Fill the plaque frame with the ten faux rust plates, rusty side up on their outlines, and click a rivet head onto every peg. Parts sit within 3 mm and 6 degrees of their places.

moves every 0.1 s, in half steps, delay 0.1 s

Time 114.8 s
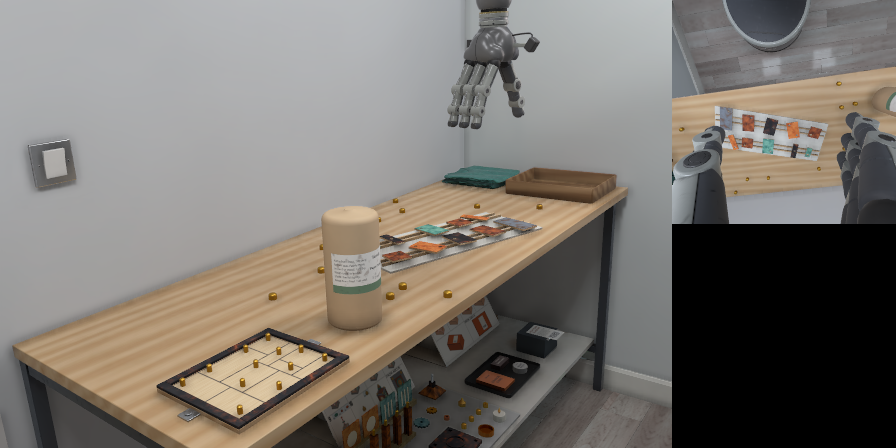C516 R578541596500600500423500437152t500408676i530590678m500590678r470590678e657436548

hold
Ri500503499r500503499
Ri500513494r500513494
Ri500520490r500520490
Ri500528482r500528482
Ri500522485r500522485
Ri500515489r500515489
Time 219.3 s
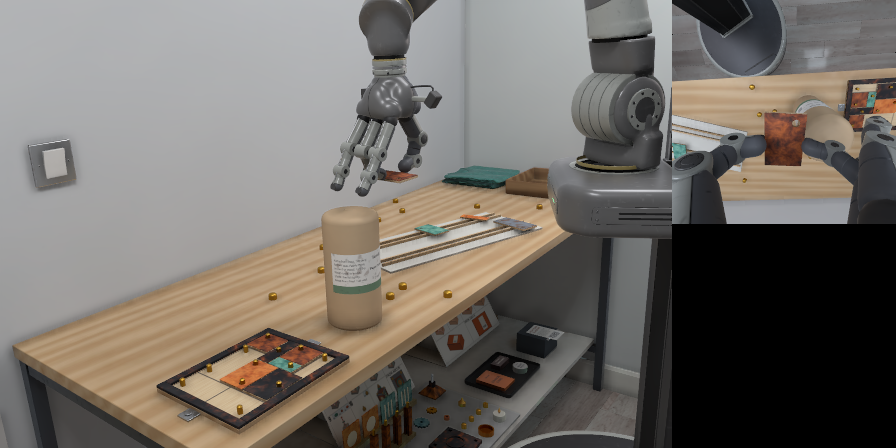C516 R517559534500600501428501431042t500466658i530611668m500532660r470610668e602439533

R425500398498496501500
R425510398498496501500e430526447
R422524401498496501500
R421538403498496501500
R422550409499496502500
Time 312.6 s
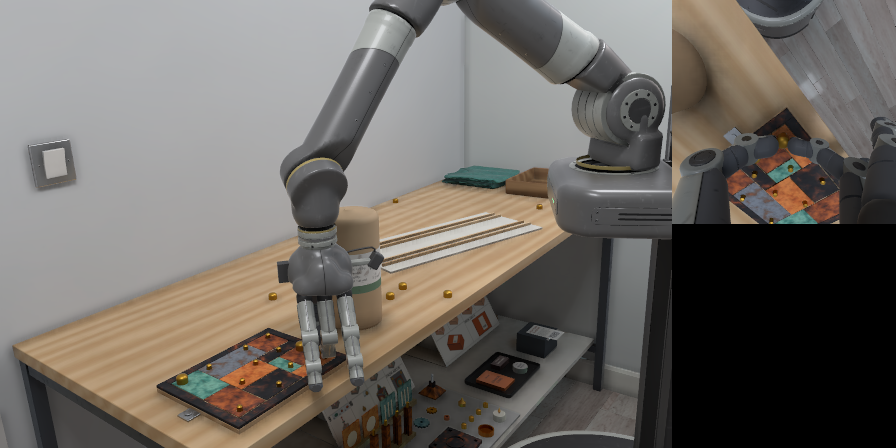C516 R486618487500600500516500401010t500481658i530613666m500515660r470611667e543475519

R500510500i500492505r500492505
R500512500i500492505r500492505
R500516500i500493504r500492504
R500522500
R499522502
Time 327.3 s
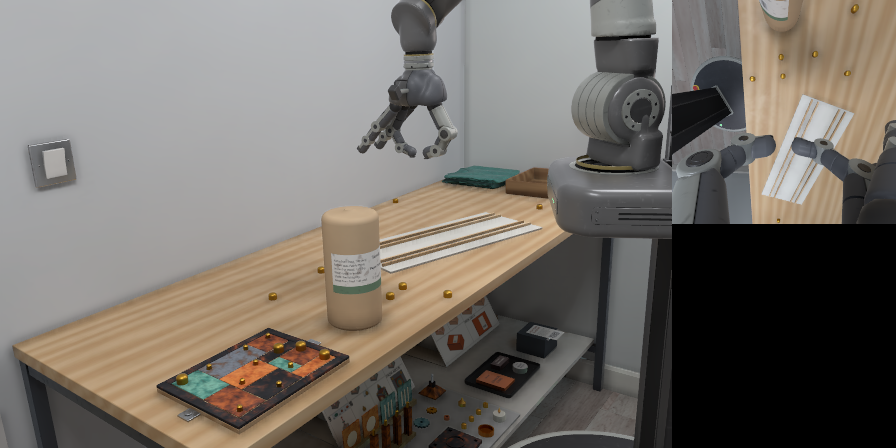C516 R541560585499600499424500565019t500478658i530625656m500519660r470625657e613438541

R582500602
R582500602
R582500602501500498500
R582500602
R582500600e443506509
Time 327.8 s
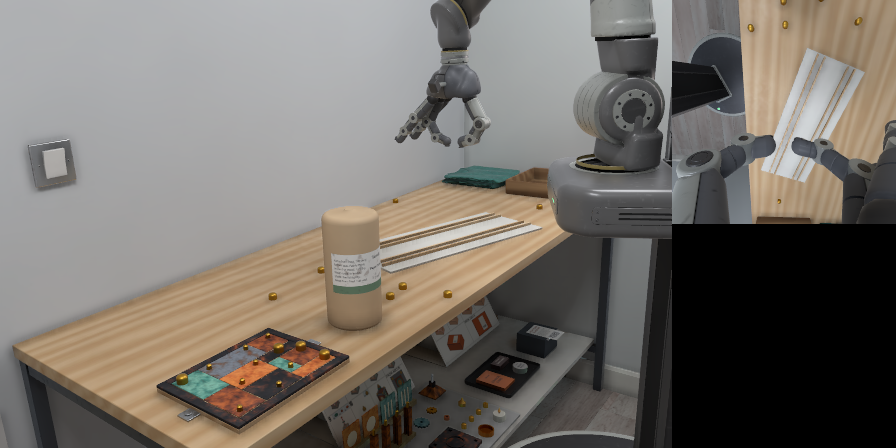C516 R562560610499600499424500565019t500478658i530625656m500519660r470625657e612438543

R582500600e429510517
R578500599
R580502599
R579500597
R579500597
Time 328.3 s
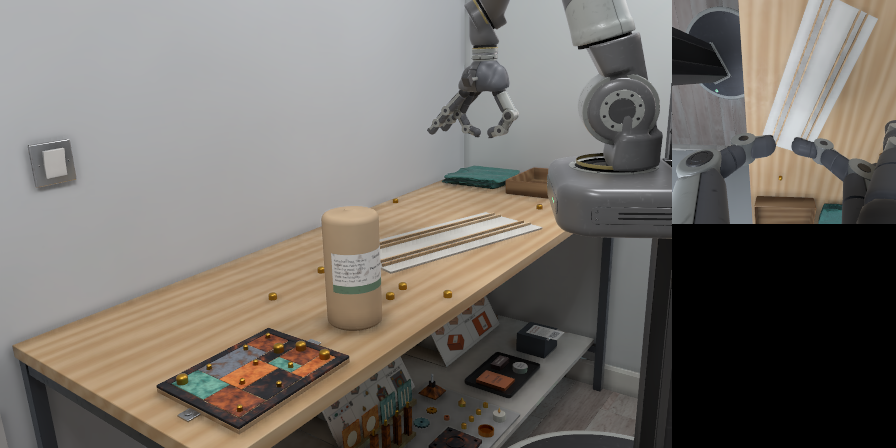C516 R584560638499600499424500565019t500478658i530625656m500519660r470625657e594441551

R581500597
R582500600
R582500600
R582500600e496548595
R584500600
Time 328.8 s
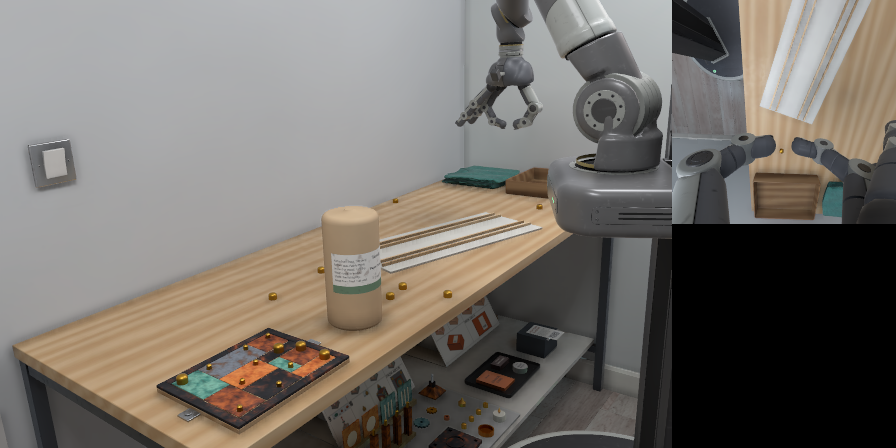C516 R607560665500600499424500565019t500478658i530625656m500519660r470625657e586451574

R583502598
R581504595
R571524586
R560548575
R545568556
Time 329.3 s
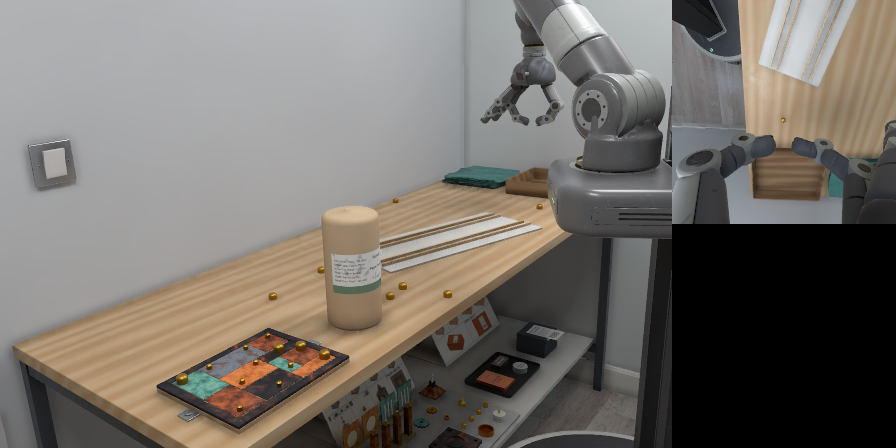C516 R628564691500600499424500565019t500478658i530625656m500519660r470625657e593467600

R532580540e511556549
R520582526
R512580518
R509576513
R506574510
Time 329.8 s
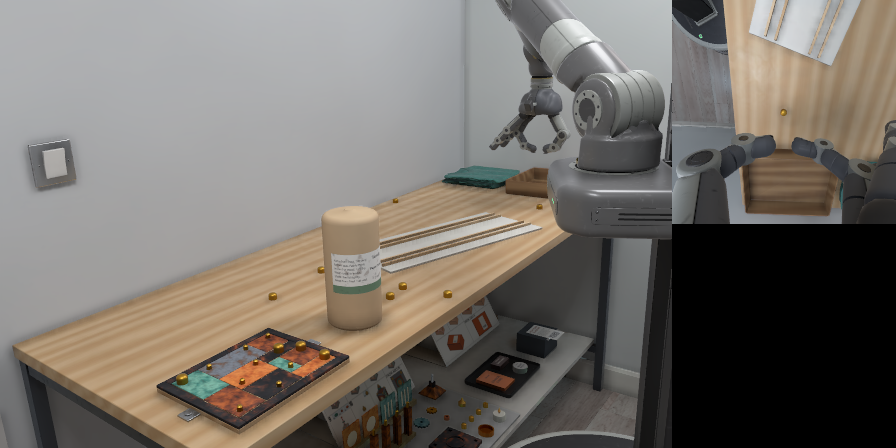C516 R636586700499600499424500565019t500478658i530625656m500519660r470625657e598482615

R504570507
R503568505
R503564503
R501562502e495534517
R499560502
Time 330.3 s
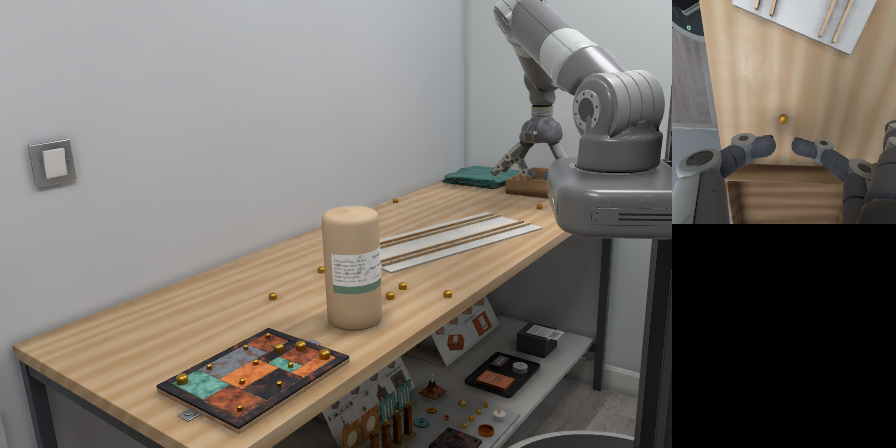C516 R637606702500600500424500565019t500478658i530625656m500519660r470625657e599494622

R500558500
R500550500
R500538500
R500522500
hold
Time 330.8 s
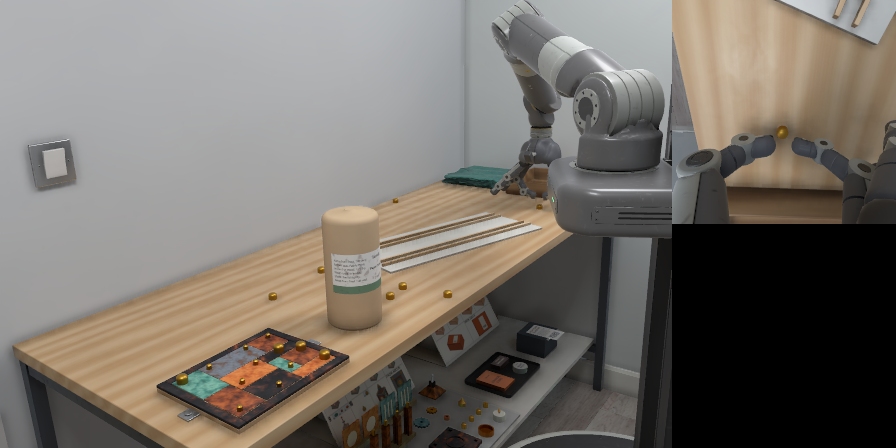C516 R637618702500600500424500565019t500478658i530625656m500519660r470625657e599500624

hold
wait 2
R501508498
R501516498
R501520498
R500518500t500505500m500496500
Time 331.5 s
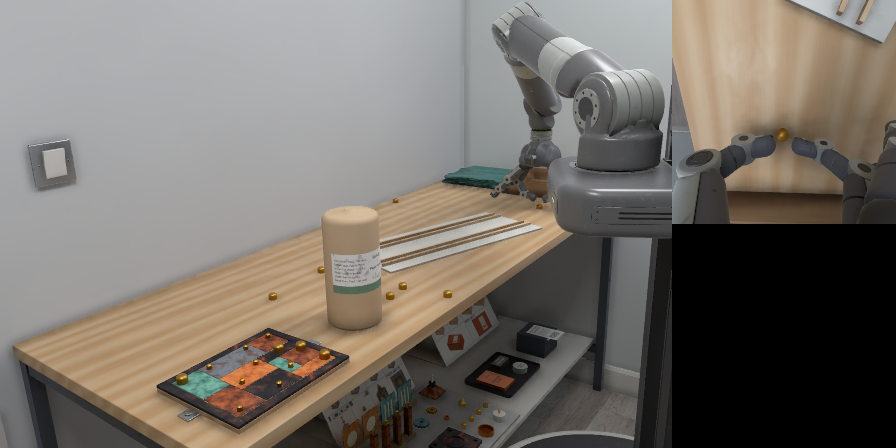C516 R637620701500600500424500565019t500478658i530625656m500519660r470625657e599502625

R500514500m500495500
Rt500505500m500495500
R500502500t500504500m500495500
Rt500501500m500498500
Rt500500499i500497503m500498499r500498502
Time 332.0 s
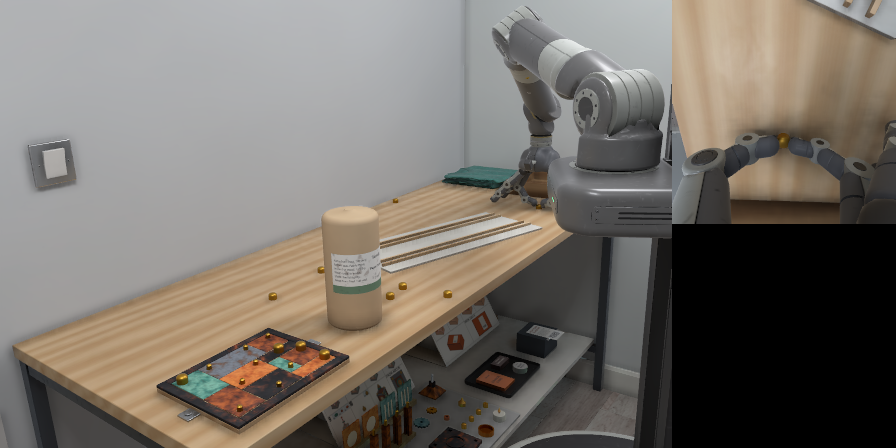C516 R637623702500600500424500565010t500482659i530625656m500515661r470625657e600503626

Ri500494505m500498498r500495504
R501498498i500493506r500493506
R501488498i500496504r500494505
R498472499t500502499i500496503m500498500r500496504
R490450493
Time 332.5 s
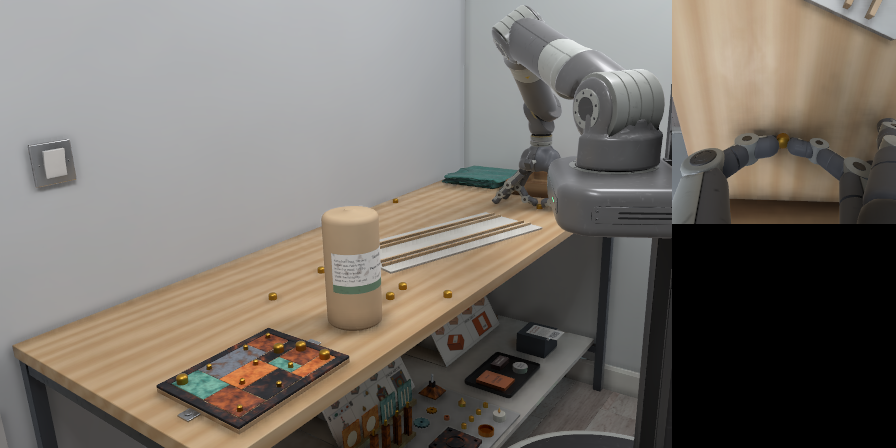C516 R637622701500600500424500565010t500482658i530619662m500514660r470619662e600503625

R478432483
R456424465i500499501m500498499r500501499e456438458
R432426448e441428444
R415438434e437426435
R408448427t500501499r500499500
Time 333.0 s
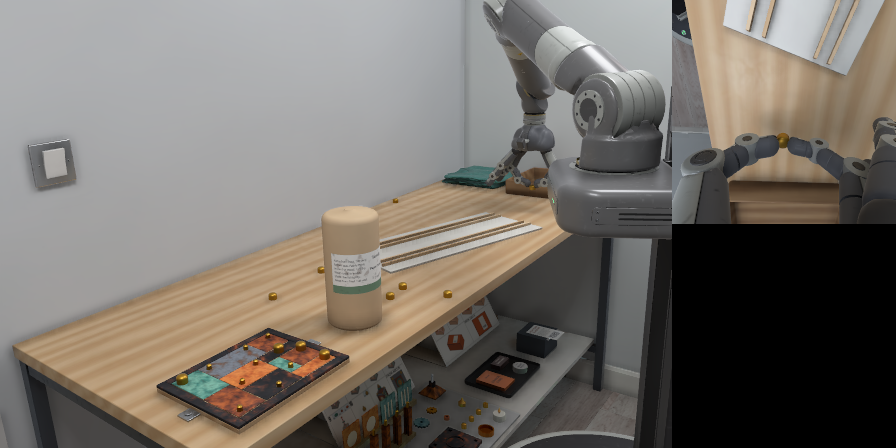C516 R628605694500600501424499565009t500482658i530616664m500514660r470617663e591487616

R403458423
R403460423r500498502
R403462423
R401462422
R401460422r500502498e458460413
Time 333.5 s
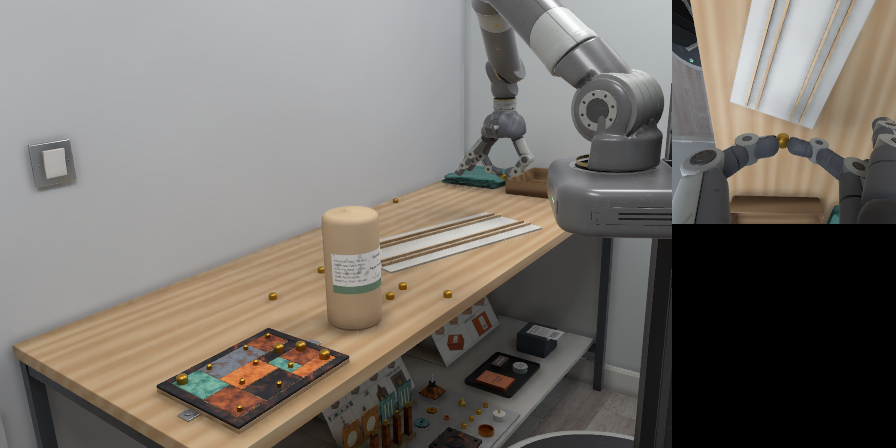C516 R599592672500600501424499565009t500482658i530616664m500514660r470617664e575466590

R401460424e464464413
R403462425
R405462425
R403460425
R401460424
